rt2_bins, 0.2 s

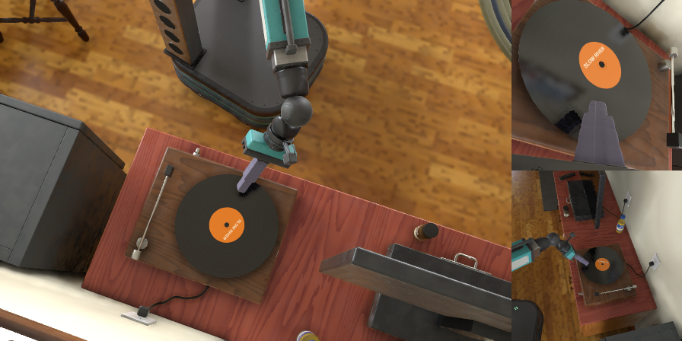R 366 -585 116, -12 -69 -71, -83 -33 46, 0. Camera 530 -790 1410, -12 20 -97, 84 54 1

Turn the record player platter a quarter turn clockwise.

0 123 120 129 142 104 119 255
